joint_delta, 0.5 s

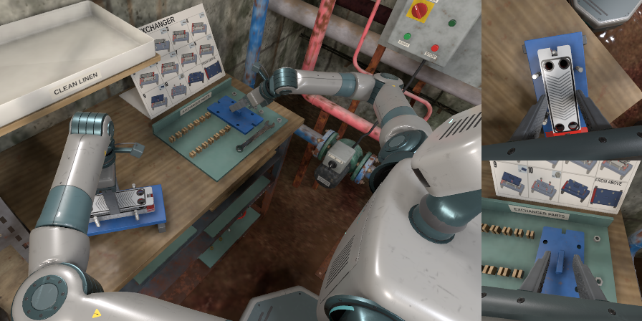R joints 34 73 -38 119 45 -69 -126, 624 -494 65, 63 -12 -76, -19 -98 0, 45. L joints 85 19 -81 79 -97 96 -77, 690 77 93, 0 0 -100, -69 72 0, 59. Torso joints 635. Base. Camera 231 381 848, 24 -61 -75, -87 -48 11

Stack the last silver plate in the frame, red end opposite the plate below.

R485486489480475522501500 L489500494499491488499494 B500500500
